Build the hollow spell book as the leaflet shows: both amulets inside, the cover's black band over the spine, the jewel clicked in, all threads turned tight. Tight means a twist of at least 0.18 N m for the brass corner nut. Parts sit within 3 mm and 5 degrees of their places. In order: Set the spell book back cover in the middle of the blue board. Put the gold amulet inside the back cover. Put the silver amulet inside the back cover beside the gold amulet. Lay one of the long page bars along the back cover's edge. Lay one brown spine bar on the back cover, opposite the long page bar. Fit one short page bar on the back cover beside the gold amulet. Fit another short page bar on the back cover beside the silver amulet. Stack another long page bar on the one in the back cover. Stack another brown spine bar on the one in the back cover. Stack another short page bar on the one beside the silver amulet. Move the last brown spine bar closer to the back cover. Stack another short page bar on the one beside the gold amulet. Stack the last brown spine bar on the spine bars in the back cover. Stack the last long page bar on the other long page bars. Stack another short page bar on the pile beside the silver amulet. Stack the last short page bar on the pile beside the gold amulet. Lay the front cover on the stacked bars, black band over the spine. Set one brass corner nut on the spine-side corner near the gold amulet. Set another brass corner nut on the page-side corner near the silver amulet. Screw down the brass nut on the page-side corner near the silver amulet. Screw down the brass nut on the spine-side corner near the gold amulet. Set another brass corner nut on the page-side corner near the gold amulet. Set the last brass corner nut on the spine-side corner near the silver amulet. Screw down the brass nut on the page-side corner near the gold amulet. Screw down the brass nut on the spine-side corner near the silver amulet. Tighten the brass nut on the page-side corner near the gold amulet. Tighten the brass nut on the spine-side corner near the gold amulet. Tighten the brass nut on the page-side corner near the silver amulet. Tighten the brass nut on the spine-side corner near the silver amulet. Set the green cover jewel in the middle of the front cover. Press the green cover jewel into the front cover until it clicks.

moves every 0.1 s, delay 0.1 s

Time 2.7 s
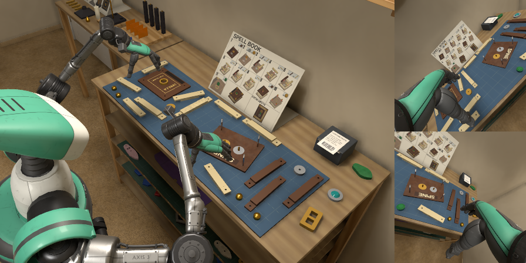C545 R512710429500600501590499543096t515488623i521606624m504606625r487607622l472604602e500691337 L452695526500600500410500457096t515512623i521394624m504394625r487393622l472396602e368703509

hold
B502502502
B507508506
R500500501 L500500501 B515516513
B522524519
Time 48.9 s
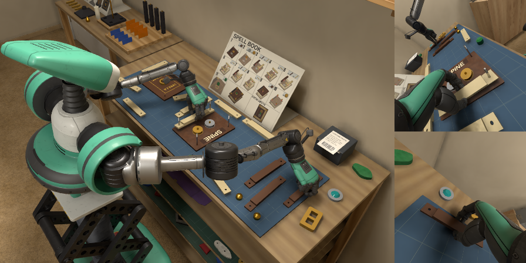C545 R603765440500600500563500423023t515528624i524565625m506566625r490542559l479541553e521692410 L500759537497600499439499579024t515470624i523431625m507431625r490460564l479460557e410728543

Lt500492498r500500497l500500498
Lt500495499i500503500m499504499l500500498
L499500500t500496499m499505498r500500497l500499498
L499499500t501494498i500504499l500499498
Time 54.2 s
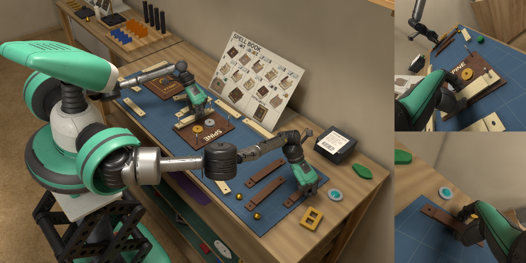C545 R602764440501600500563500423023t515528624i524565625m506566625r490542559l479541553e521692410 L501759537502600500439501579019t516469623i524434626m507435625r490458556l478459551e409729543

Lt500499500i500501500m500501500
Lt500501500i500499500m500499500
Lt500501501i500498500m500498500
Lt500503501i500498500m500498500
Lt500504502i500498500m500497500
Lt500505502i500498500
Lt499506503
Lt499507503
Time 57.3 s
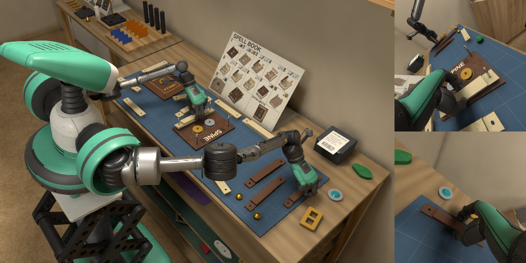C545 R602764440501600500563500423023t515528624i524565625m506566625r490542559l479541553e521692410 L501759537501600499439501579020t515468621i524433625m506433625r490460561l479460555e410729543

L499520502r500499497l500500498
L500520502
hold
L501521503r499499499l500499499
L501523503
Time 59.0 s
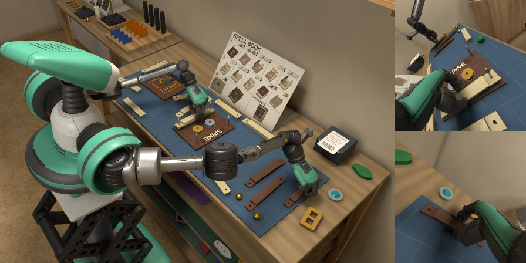C545 R602764440500600500563500423023t515528624i524565625m506566625r490542559l479541553e521692410 L502759537500600500439500579019t517469623i524435625m506435624r490457556l478458551e411728543

L499508501t500501500i500499500m500499500
L498509501499500500500m500499500
L498510502t498505502m500499501r500503507l501502506
Lt499501502i500504500m500502500r500503509l501503508
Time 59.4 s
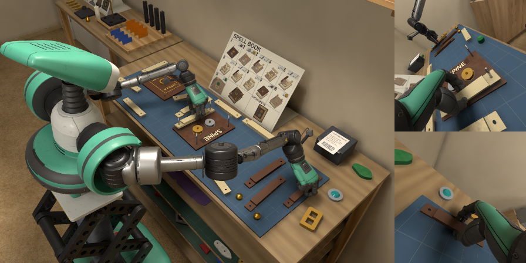C545 R602765440500600500563500423023t515528624i524565625m506566625r490542559l479541553e521692410 L502759537501600499439501579020t517469622i524433625m506433624r490457556l478458551e410729543

L499510501t499498501i499506499m500505499r500502506l501502505
Lt499495499i499507498r500499498l500499499
Li499506498m500505498r500500497l501500497
Lt500494499r500500497l501499498
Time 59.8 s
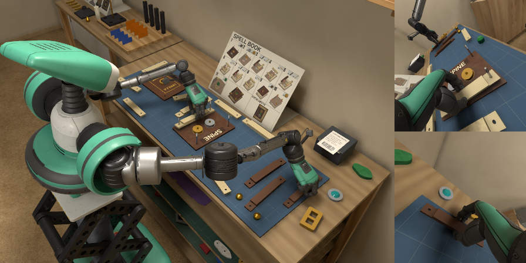C545 R602765440500600500563500423023t515528624i524565625m506566625r490542559l479541553e521692410 L501759537501600499439501579020t516468623i524434625m506434625r490460563l479461557e410729543

Li499506499r500499497l500499498
Lr500499497l500500498
Ll500500498
L499509501r500499498l500499498
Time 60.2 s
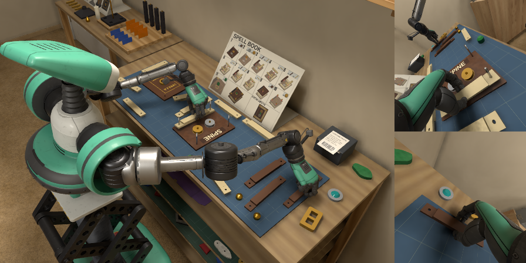C545 R602765440500600500563500423023t515528624i524565625m506566625r490542559l479541553e521692410 L501759537501600499439501579019t516468622i523434625m506434625r490459558l479459553e410729543

L500509502
hold
L501509503
L501511503
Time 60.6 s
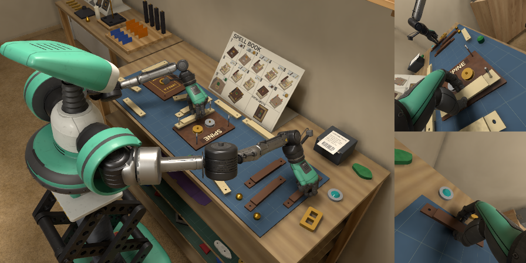C545 R602765440500600500563500423023t515528624i524565625m506566625r490542559l479541553e521692410 L501759538501600499439501579019t517468622i523433626m507434625r490458557l478458551e410729543

L501513502499500500500
L500515502
L499516501
L499517501
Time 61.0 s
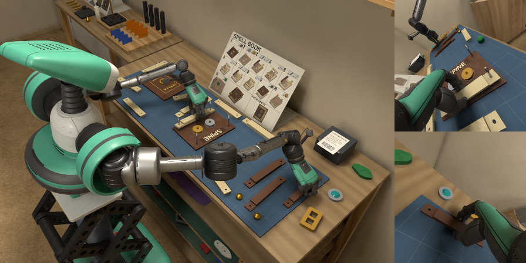C545 R602764440501600500563500423023t515528624i524565625m506566625r490542559l479541553e521692410 L502759538501600499439502579019t517468622i524433626m507434625r490458557l478458551e410729543

L499518501
L499519501
Lt499496500i500506499r500499499
L499519501t500498500i500502500m500502500
Lt500501500i500499500m500499500r500501500
Lr500501501
Lt500503501i500499500m500498500
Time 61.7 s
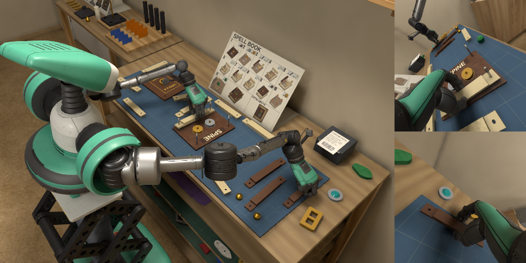C545 R602764440501600500563500423023t515528624i524565625m506566625r490542559l479541553e521692410 L501759538502600499439502579020t516468622i524433626m507433625r490457556l478458551e410729543

Li500499500
Lt500504502m500499500
Lt500505503
Lt500506503i499500499
hold
Lt500507504
Rt502505499i499498500m500498499 Lt500508504
Lt500509505
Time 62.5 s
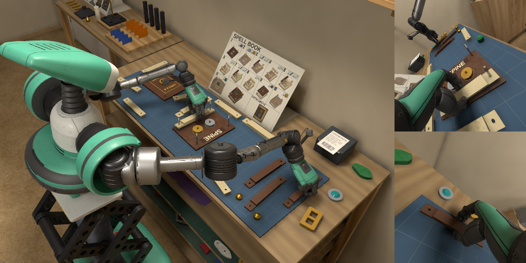C545 R602764440501600500563500423023t515528624i524565625m506566625r490542559l479541553e521692410 L501759538501600499439501579022t516467620i523430625m507430625r490458557l478458551e410729543

Rt502506499i499496499m500497499 Lt500510504
Lt500511504
hold
Lt501512504
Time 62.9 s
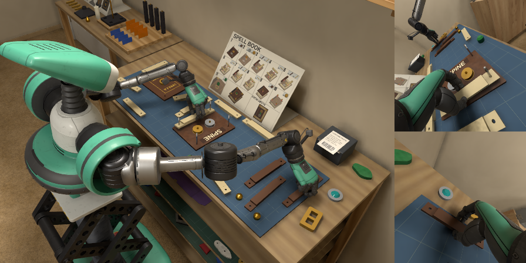C545 R602764440501600500563500423022t516528624i524565625m507565625r490542559l479541553e521692410 L501759538501600499439501579023t516468621i523430625m507430625r490458557l478458551e410729543

hold
R502496502 L499513501t501513504
R502487502t500506499 L499506501t501515504i500499501m500499500
R501472501 L499489501
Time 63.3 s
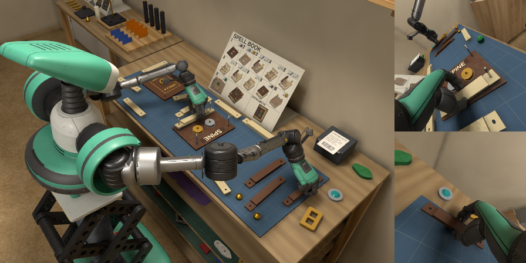C545 R602763440500600500563500423022t516528624i524565625m507565625r490542559l479541553e521692410 L501759537501600499439501579024t516469622i523430625m507430625r490458557l478458551e410729543

R500458501 L498470502499499500500t501515503
R490453509 L487460510499492499500t499503500i501498500m500499500r500501502l500501501
R476458519e498476494 L472465520499483500500t498496499r500502503l500502504
R464474529e498481498 L460480530499476500500i501499500m500499500r500501506l500501503
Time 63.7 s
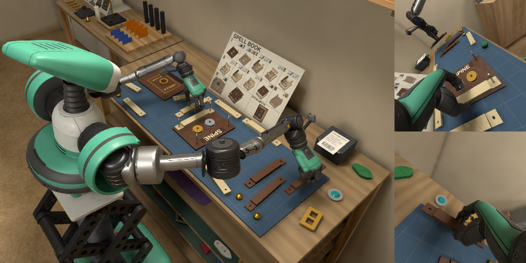C545 R600746443500600500563500423022t516528625i524565625m507565625r490542559l479541553e521684406 L498747541501600499433502574038t517482625i523428626m507429625r490459558l478459552e409727545

R457490537e498487504 L455493535500473500500l501502503
R454500541 L453501536499472501500t499500499r500501503l501501504
R454501542t499506499m500498500 L453501536499472501500r500500502l501501504
R454501541 L453500536500471501500r500500502
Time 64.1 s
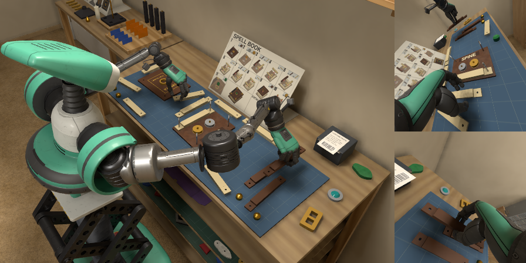C545 R582741459501600500564499423022t516529625i524565625m507565625r490542559l479541553e520678406 L479744555501600498409502542036t515478624i524427626m507428625r491460563l479461557e386729551

R453501541501500501500e497497521 L453500535500471501500
R453501541e496497525 L453500535500472500500r500500502l500500501
R454500541e495499528 L453501536500472500500
R454502541e493500531 L453502536500472501500
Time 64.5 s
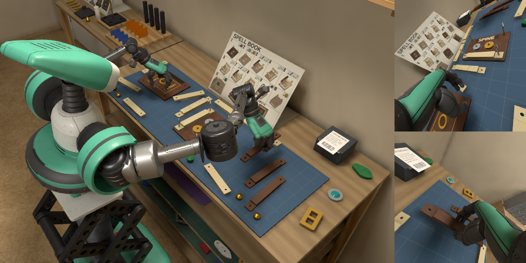C545 R562741477501600501564500423022t514529625i524565625m507566626r490542559l479541553e519677415 L459744571502600499400502501036t515479624i524427626m507428625r491460566l479461559e362726551

R454501541e491500533 L453501536500471501500
R454500540500500500500e489502534 L453500535500471501500
R454500540e486503536 L453501534500472501500
R455500540501500500500e482498537 L453500535500472501500
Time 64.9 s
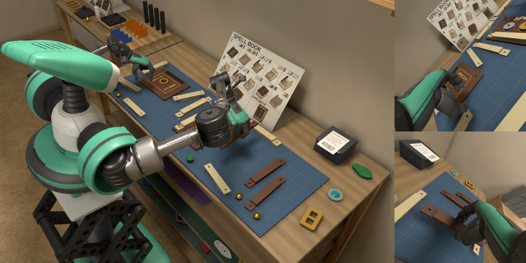C545 R545742492501600500564500423022t514529625i524565625m507566626r490542559l479541553e515677429 L441744584502600499407502464036t515479624i524427626m507428625r491460566l479461559e342718547

R456500539e478495538 L453503535499471501500
R462501534t501505498i500497500e479499533 L460516530500475501500
R469503527e482504528 L470532522500482501500
R481507517e489507516 L483539512500490501500
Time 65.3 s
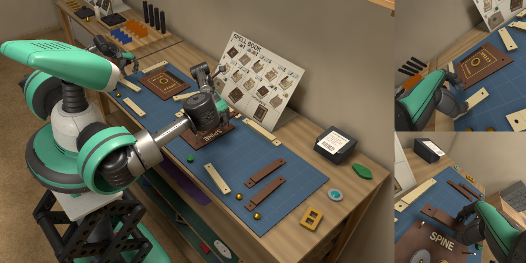C545 R525742510501600501563500423022t515529624i524565626m507566626r490542559l479541553e507676445 L421748600503600500431502428036t515479624i524427626m507428625r491460566l479461559e335722540

R492510507e495506508 L493538504
R499508501 L499528500500499501500
L500518499
L500509499
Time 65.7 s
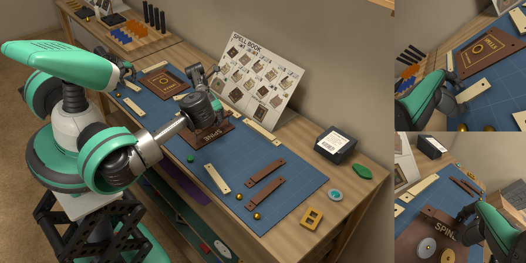C545 R521745513501600501563500423022t515529624i524565626m507566626r490542559l479541553e503679450 L418760602502600499435501424036t515479624i524427626m507428625r491460566l479461559e334727535

hold
hold
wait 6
R500500500 L500500501
R500500501
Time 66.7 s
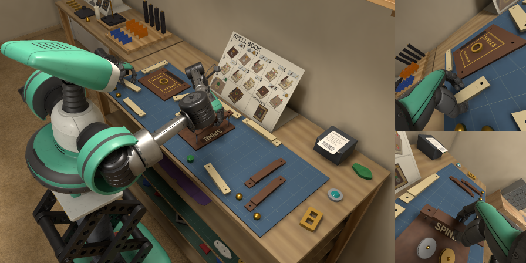C545 R521745513501600501564500423022t515529624i524565626m507566626r490542559l479541553e504679450 L418763602502600500435501424036t515479624i524427626m507428625r491460566l479461559e334728534

Rt502505499m499497499
hold
hold
R499500499500502500500 L500501500
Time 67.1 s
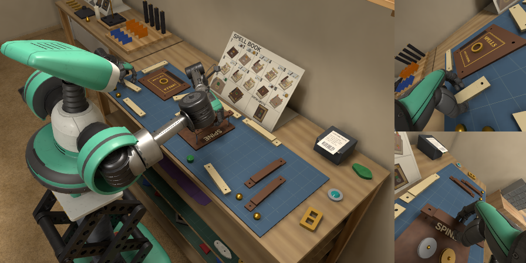C545 R521745514501600501564500423022t516528624i524565626m506565626r490542559l479541553e503679450 L418763602502600499435501424036t515479624i524427626m507428625r491460566l479461559e334728535

R499500499500503499500 L500503500501500501500t500498500i500505499m500503500
R499500499500503499500 L500505500t500493500i500507499m500505500
R499500498500503499500 L500504499t500490501i500507500
R499501498 Lt500497500i500505500m500505500
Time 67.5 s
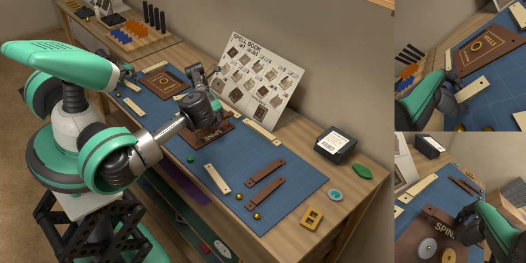C545 R521745513502600501561500421022t516528624i524565626m506565626r490542559l479541553e503679451 L418764602501600500435501424031t515477624i524432625m507430625r491460566l479461559e334728534

R499503499501501500500 L500501500t500501500i499501500m500501500
R499503500500501500500 Lt501496499i499503499m499502499r499500499l500500499
R499502501 L500501500500500501500t501494499r500500497l500500498
R499502500500500500500t499505499 Lt501493498i500503499m500503499r500500497l501500497
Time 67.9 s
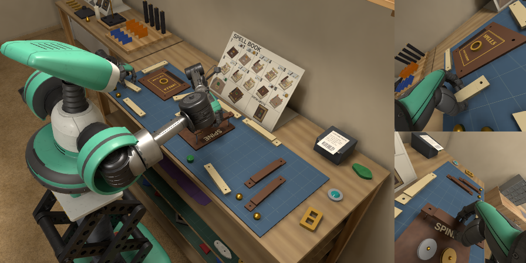C545 R521746513502600502559500419022t516528624i524565626m506565626r490542559l479541553e503680451 L418765602501600500435501424027t515475625i524433626m507433625r491460566l479461559e334728534

Lr500500497
R501502499 Lr500500497l501499497
Lt500495499r500500497
R501503499 Lr500499498l500499498
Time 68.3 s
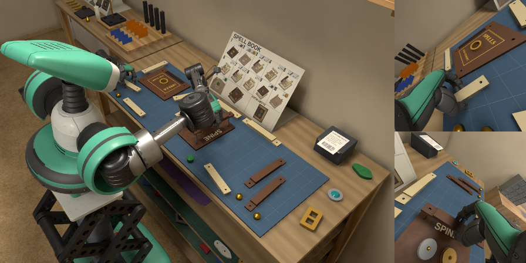C545 R520746513502600502559500419022t515528624i524565626m506565626r490542559l479541553e503680450 L418765602500600500435500424024t515473624i524434625m507434625r490460562l479461556e334728535

hold
R501503500
R500503501 Li499503500r499499499l500499499
R500504500
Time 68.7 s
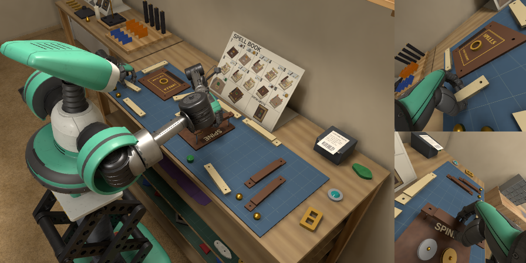C545 R521746513502600502559500419022t515528624i524565626m506565625r490542559l479541553e503680450 L418765602500600500435500424024t515473624i524434625m507434625r490459560l479460554e334728535

R500505500
hold
hold
hold
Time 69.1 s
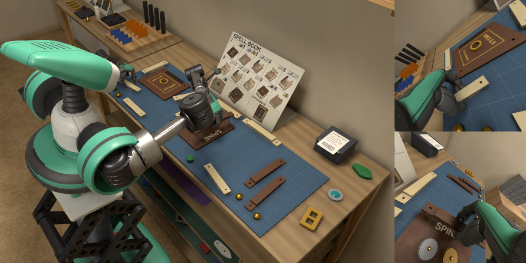C545 R521747513502600502559500419021t515528624i524565626m506565625r490542559l479541553e503681451 L418765602500600501435500424023t515473624i523435626m507434625r490459559l479459553e334728535

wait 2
R500500499
R500499499500499500500
R500499500500498500500
R500499500500497500500
hold
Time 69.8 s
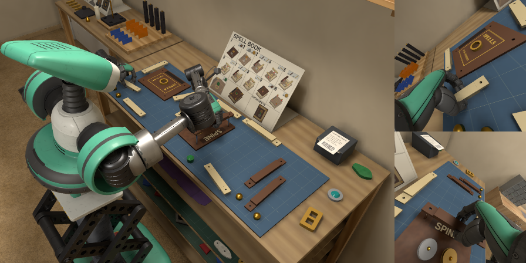C545 R521747513502600502560500420022t515528624i524565626m506565626r490542559l479541553e503680450 L418765602500600500435500424023t515473624i523435626m507434625r490459559l479459553e334728535

R500500499500498501500
R500501500
R500502500
R499503501
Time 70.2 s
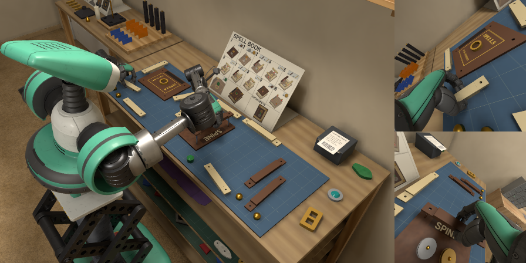C545 R521747513502600502562500422022t515528624i524565626m506565626r490542559l479541553e504680450 L418765602500600500435500424023t515473624i523435626m507434625r490459559l479459553e334728535

hold
hold
R499500499
R500501498i499496498m501498499
